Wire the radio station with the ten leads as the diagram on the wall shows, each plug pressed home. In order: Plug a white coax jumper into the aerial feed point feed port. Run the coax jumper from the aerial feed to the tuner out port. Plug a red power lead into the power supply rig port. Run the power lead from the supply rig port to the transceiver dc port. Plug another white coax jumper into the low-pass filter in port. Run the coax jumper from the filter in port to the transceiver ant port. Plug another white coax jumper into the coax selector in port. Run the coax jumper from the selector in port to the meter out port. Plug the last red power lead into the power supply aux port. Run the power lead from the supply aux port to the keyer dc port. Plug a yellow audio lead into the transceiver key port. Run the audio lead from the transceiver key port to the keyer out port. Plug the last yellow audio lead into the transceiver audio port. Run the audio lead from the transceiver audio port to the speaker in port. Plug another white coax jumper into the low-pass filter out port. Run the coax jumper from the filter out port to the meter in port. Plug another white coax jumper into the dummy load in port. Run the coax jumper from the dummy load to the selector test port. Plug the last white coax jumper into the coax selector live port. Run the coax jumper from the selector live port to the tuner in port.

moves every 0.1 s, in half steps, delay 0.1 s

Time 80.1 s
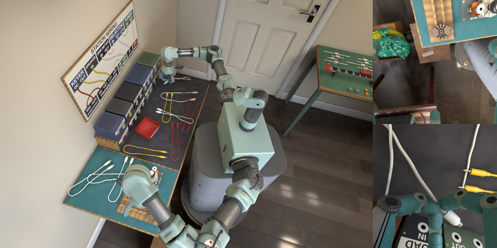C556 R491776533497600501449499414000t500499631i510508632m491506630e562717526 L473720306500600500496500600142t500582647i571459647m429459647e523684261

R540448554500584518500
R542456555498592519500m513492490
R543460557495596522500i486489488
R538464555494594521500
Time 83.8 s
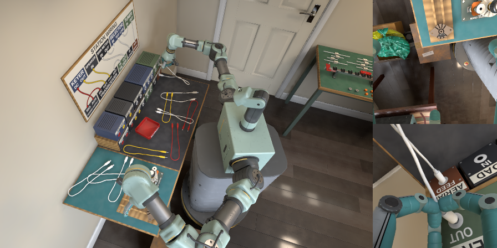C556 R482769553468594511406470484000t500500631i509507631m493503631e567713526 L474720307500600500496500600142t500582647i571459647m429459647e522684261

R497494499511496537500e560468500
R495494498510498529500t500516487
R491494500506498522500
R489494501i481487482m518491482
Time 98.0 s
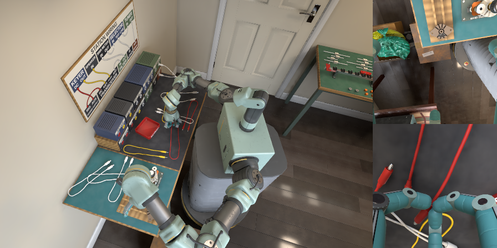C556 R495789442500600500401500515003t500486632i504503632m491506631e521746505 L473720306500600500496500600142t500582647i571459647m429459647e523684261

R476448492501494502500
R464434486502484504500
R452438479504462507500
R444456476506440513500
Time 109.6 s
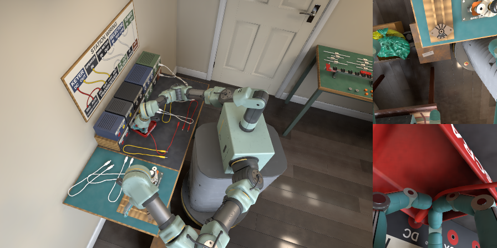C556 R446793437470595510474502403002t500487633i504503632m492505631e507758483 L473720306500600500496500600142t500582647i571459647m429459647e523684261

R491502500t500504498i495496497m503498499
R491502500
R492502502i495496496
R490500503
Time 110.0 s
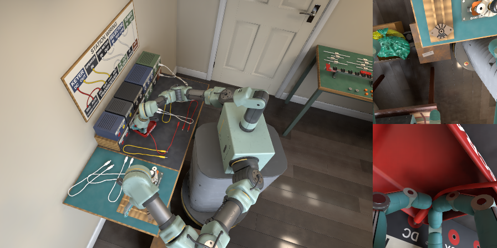C556 R445793437469595510474501403002t500487633i504503633m492505631e506759482 L474720306500600500496500600142t500582647i571459647m429459647e523684261

R490496503
R500500500500500500500
hold
hold
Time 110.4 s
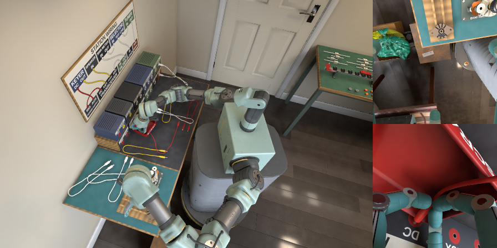C556 R444793437469595509474501403002t500487633i504503633m492505631e506759482 L473720306500600500496500600142t500582647i571459647m429459647e522684261

hold
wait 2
R504500500
R510500497502500499500
R513500496
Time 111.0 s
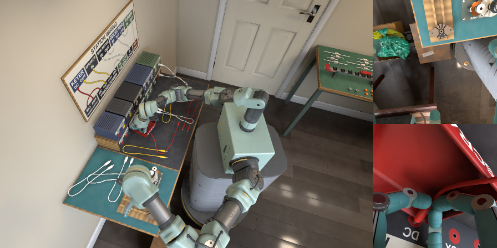C556 R444793437469594509474501403002t500487633i504503633m492505631e506758482 L474720306500600500496500600142t500582647i571459647m429459647e522684261

R519500493m503498498
R521498492
R520494490
R513488489
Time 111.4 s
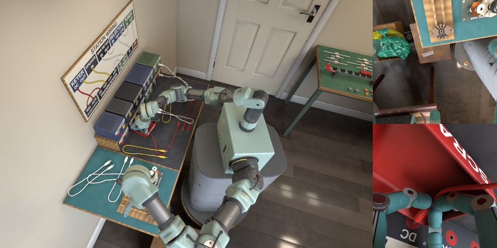C556 R447793436469594510474502403002t500487633i504503633m492505632e507758483 L473720306500600500496500600142t500582647i571459647m429459647e523684261

R507482488
R503482487
R503484487
hold
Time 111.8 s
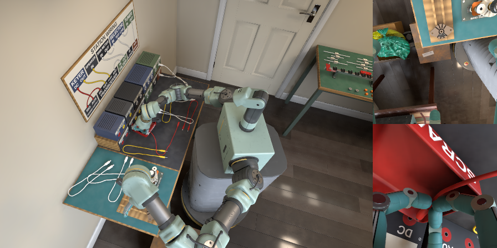C556 R448791433469595510474502403002t500487633i504503633m492505632e505756482 L473720306500600500496500600142t500582647i571459647m429459647e523684261

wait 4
R501496502
hold
hold
R503480501
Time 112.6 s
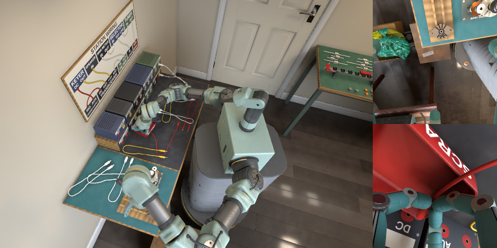C556 R448791433469595510474502403002t500487633i504503633m492505632e505756482 L473720306500600500496500600142t500582647i571459647m429459647e523684261

R503462501
R503438492
R504426476
R506438444e456448464
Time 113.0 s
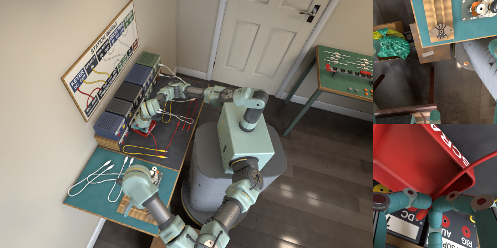C556 R448782432469595510474502403002t500487633i504503633m492505632e501748483 L473720306500600500496500600142t500582647i571459647m429459647e523684261

R508460412499500498500e449462438
R511484386e446480413
R512498374e449488400
R507510378e457498399
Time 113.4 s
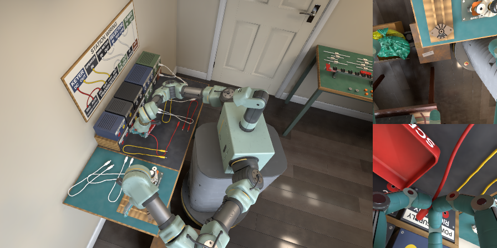C556 R449778415470595510474502403002t500487633i504503633m492505632e493743471 L473721306500600500496500600142t500582647i571459647m429459647e523684261

R498520392e469514401
R481540429e490544420
R465558466
R453568499
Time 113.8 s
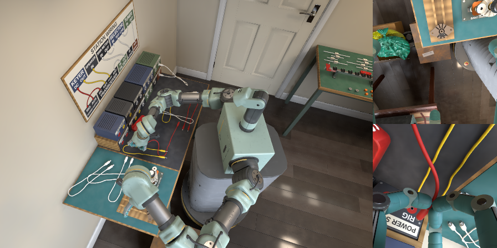C556 R447784400470595510474502403002t500487633i504503633m492505632e490747457 L473720306500600500496500600142t500582647i571459647m429459647e523684261

R449564514
R457546517
R469526513
R484508508
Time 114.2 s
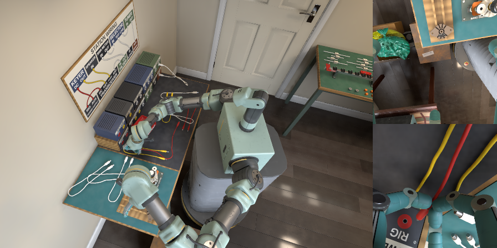C556 R439794402470595510474502403002t500487633i504503633m492505632e492756453 L473720306500600500496500600142t500582647i571459647m429459647e523684261

hold
R501498502501502502500
hold
hold
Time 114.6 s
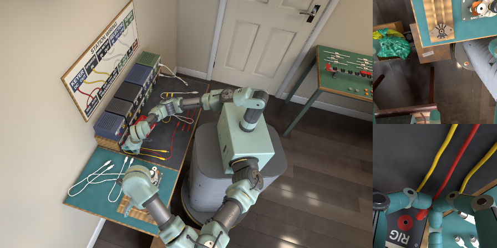C556 R438794402470595511473502404002t500487633i504503633m492505632e493757453 L473720306500600500496500600142t500582647i571459647m429459647e523684261

hold
R502496504
R501494506498500501500
R502492508
R501492511
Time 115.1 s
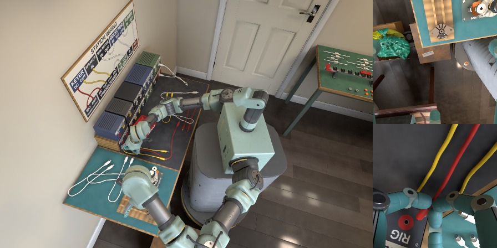C556 R437794403469595510473502404002t500487633i504503633m492505632e493756454 L473720306500600500496500600142t500582647i571459647m429459647e523684261

R502490513
R502490513
R502490513
R502490513
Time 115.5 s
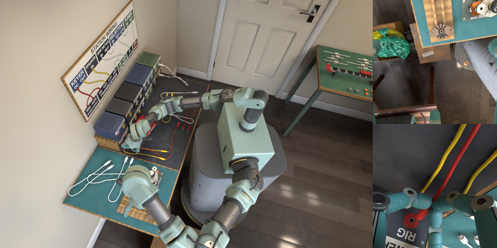C556 R437793404469595510473502404002t500487633i504503633m492505632e493756455 L473720306500600500496500600142t500582647i571459647m429459647e523684261

R499492512
R496494511
R495498507
R493500504
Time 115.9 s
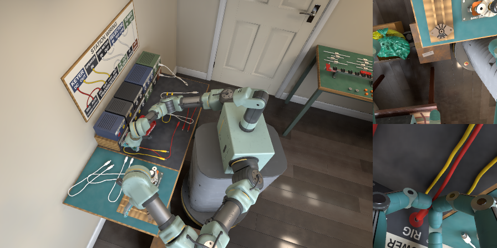C556 R436792406469595510473502404002t500487633i504503633m492505632e493755456 L473720306500600500496500600142t500582647i571459647m429459647e523684261

R492502502
R492502502
R492502502
R492500502
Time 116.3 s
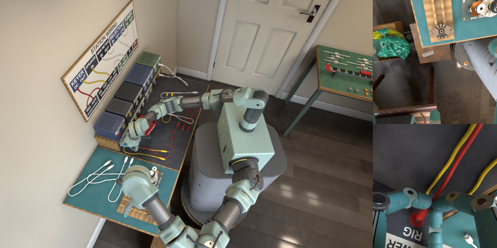C556 R435793406469595510473502404002t500487633i504503633m492505632e493756455 L473720306500600500496500600142t500582647i571459647m429459647e523684261

R494498501
R495492503
R497488504
R497484504502500504500e500502496
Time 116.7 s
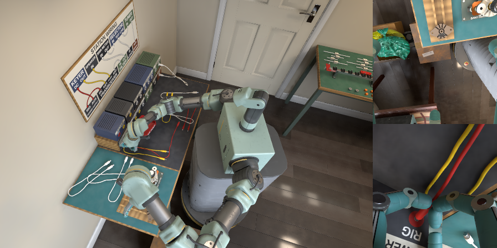C556 R434793406470595510473501404002t500487633i504503633m492505632e492755455 L474720306500600500496500600142t500582647i571459647m429459647e523684261

R497486504503500510500
R497488504504502518500t500505497i494496495m504497497
R497492504506502526500t500506497i493495495
R496494506507502528500t500507496i492495494m505496496
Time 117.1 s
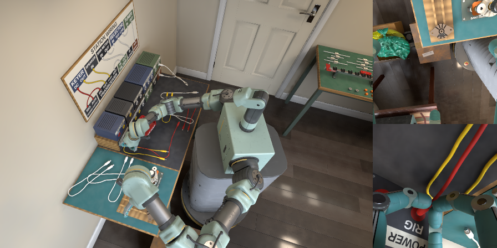C556 R433791406460591512472501404003t500486634i504503633m492505632e493757455 L474720306500600500496500600142t500582647i571459647m429459647e523684261

R495496504507502523500m506496496
R494496505505502515500
R494496505
hold
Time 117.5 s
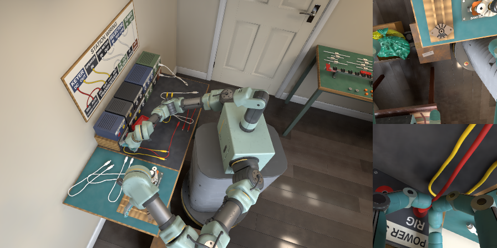C556 R433791406453587515472501404002t500486634i504503633m492505632e495759455 L474720306500600500496500600142t500582647i571459647m429459647e523684261

hold
hold
R495494507t500511493i488492490m510494493
R495494507502500504500t500511492i487492489m510493492
R493494508t500512492i486492488m511493491
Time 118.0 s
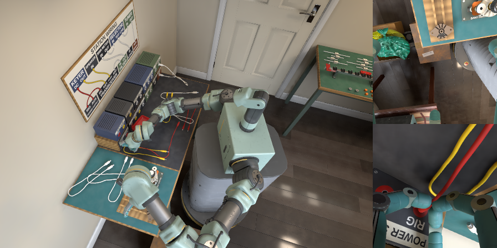C556 R433791406453587516471502404002t500486634i504503633m493505631e495760455 L474720306500600500496500600142t500582647i571459647m429459647e522684261

R490494507i486491487
R488494508t500513491i485491487m512492490
R487494509i484491486m512492489
R483494511t500514490m513491488
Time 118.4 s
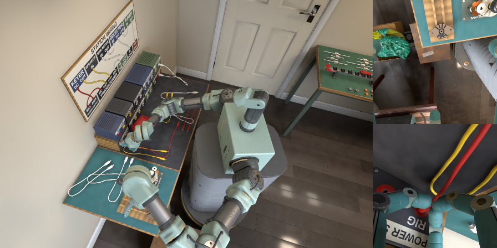C556 R432791407452587516472502404002t500486634i504503633m493505631e495760455 L474720306500600500496500600142t500582647i571459647m429459647e522684261

R479494512i483490485
R477492511t500515489i482490484m514491487
R473492513i482490483
R469492515t500516488i481489482m515490486
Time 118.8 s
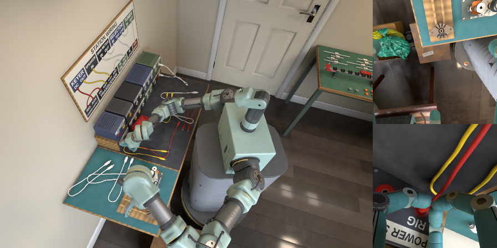C556 R432792406453587515472501404002t500486633i505502632m494505631e495759455 L474720306500600500496500600142t500582647i571459647m429459647e522684261

R499500503500500500500
hold
Rt500518488i479489481m516490485
Rt500519487i479489480m516489484
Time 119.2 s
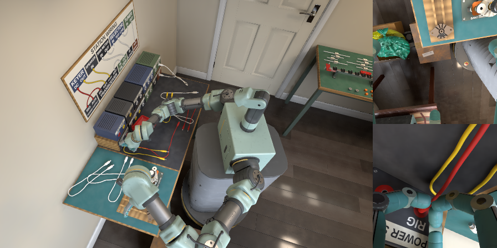C556 R432792406453587516471502404002t500486633i504502632m494505631e494760455 L473721306500600500496500600142t500582647i571459647m429459647e522684261

Ri478488479m517489483
Rt500519486i478488478m518489482
R499498503t500518486i479489479m516489483
R503498501t500511492i489494489m508494491
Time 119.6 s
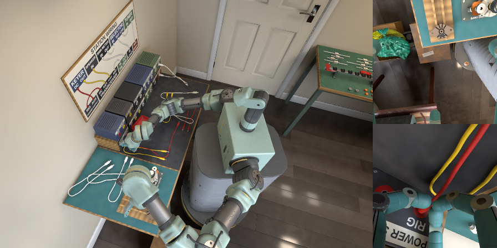C556 R432792406453587516471502404002t500486633i504502632m494505631e495760455 L474720306500600500496500600142t500582647i571459647m429459647e522684261

R504498500t500500498i505503498m496501499
R504496500t500494500i513508501m489505502
R506494499t500493500i515508501
R511488499t500493500i513507502
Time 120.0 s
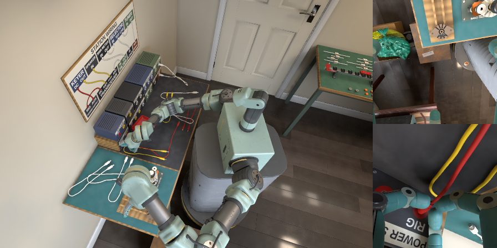C556 R432792406453587515472502404021t500481633i516509632m485509632e495760455 L473721306500600500496500600142t500582647i571459647m429459647e523684261

R514478497499500498500t500498500i505503501
R524466495497500495500i500500501
R536454491496500487500t500501500
R551442491490502476500
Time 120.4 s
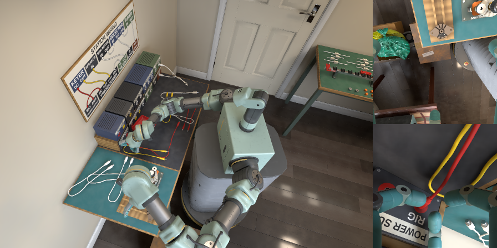C556 R437786405457589514472501404024t500480633i518510633m483510633e493757456 L473720306500600500496500600142t500582647i571459647m429459647e523684261

R558436505485510469500e472416529
R558442536480526468500e483406560
R553456576475544468500e502414590
R546468611473560468500e524436608
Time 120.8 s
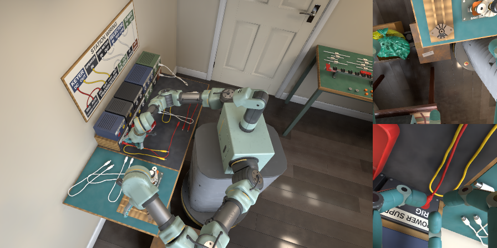C556 R446778411476597508456496410024t500480633i517510633m483510633e490742465 L473720306500600500496500600142t500582647i571459647m429459647e523684261

R540478632474570470500
R537482640477576471500
R533484631482572473500
R527486605487558478500
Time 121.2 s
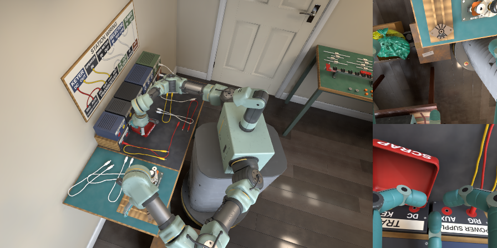C556 R453775434494600502422496437024t500480633i517510633m483510633e498734485 L473720306500600500496500600142t500582647i571459647m429459647e523684261

R520488573492540484500
R512494539497522490500
R505496515
hold
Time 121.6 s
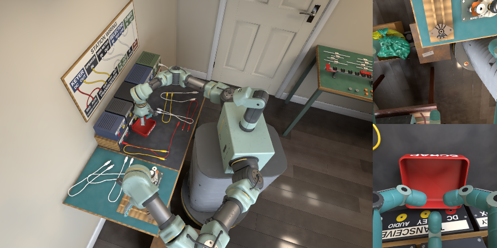C556 R455775441500600500414500448024t500480633i517510633m483510633e502730491 L473720306500600500496500600142t500582647i571459647m429459647e523684261

hold
hold
R502516499e499522494
R500536500500502500500e504538494
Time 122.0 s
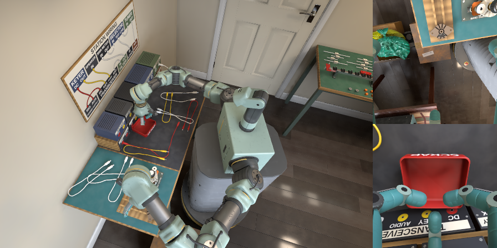C556 R455776441500600500414500448024t500480633i517510633m483510633e502731491 L473720306500600500496500600142t500582647i571459647m429459647e523684261

R500562500500504500500e506556490
R499576503
R501576502500504500500
R501564502
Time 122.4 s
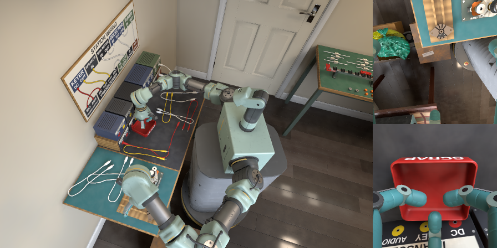C556 R454788441500600500413500451024t500480633i517510633m483510633e504740490 L473720306500600500496500600142t500582647i571459647m429459647e523684261

R504548498
R505536497
R515524495
R524514490
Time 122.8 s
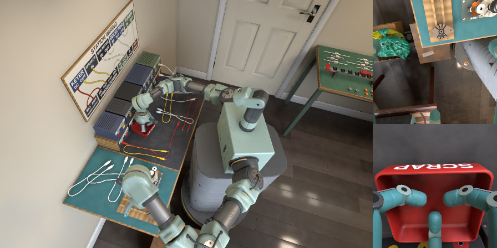C556 R455795441500600500413500451024t500480633i517510633m483510633e505745489 L473720306500600500496500600142t500582647i571459647m429459647e523684261

R532504489
R538500486
R539498485
R539498485
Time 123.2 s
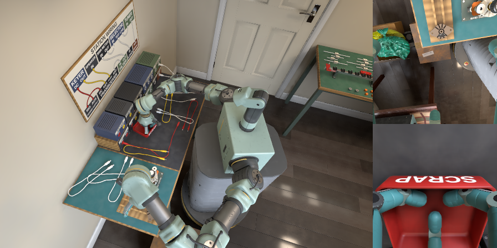C556 R461795438500600500413500451024t500480633i517510633m483510633e507745491 L473720306500600500496500600142t500582647i571459647m429459647e523684261

R538498486
R538498486e504504503
R539496483e503506501
R539496483
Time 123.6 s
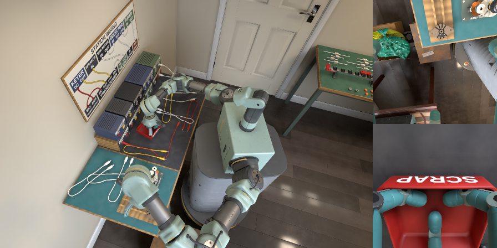C556 R468795435500600500413500451024t500480633i517510633m483510633e508745492 L473720306500600500496500600142t500582647i571459647m429459647e523684261

R539496485
R539498485
R539498485
R538498486
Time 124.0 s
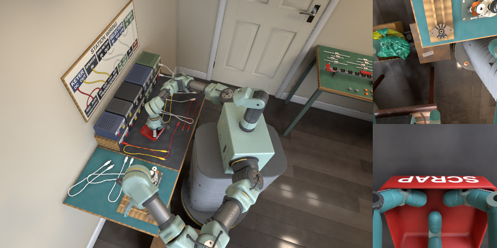C556 R474795433500600500413500451024t500480633i517510633m483510633e508745493 L473720306500600500496500600142t500582647i571459647m429459647e523684261

R538498486
R538498486
R533494486
R528488489
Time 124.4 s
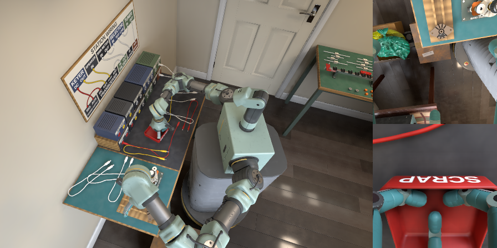C556 R479795431500600500413500451024t500480633i517510633m483510633e509745494 L473720306500600500496500600142t500582647i571459647m429459647e523684261

R515470495
R504448500
R497422504e483448502
R499406503e480434501
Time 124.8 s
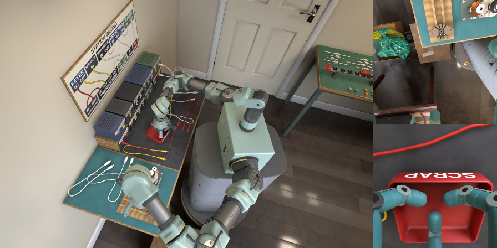C556 R481788430500600500413500451024t500480633i517510633m483510633e507739495 L473720306500600500496500600142t500582647i571459647m429459647e523684261

R501410502e484440499
R501424502
R500452500
hold
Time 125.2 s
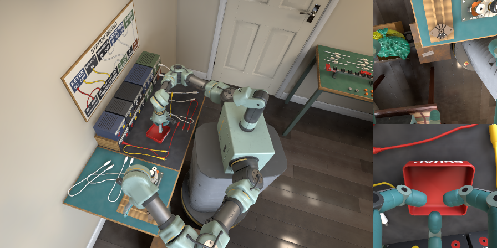C556 R480775430500600500413500451024t500480633i517510633m483510633e505729495 L473720306500600500496500600142t500582647i571459647m429459647e523684261

hold
R503498501
hold
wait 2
R502482499
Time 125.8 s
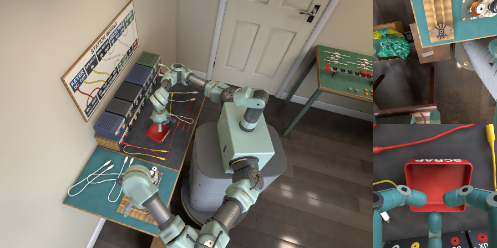C556 R480774430500600500413500451024t500480633i517510633m483510633e505729495 L473720306500600500496500600142t500582647i571459647m429459647e523684261

R502462499
R502426499
R503402501
R501400502
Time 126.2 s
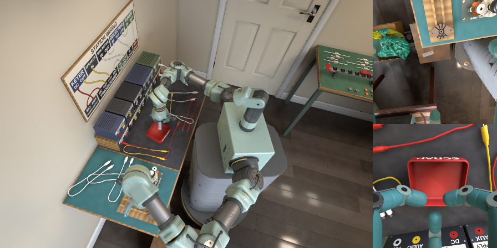C556 R480762430500600500413500451024t500480633i517510633m483510633e504720495 L473720306500600500496500600142t500582647i571459647m429459647e523684261

R503420501e495444494
R502452499
hold
hold
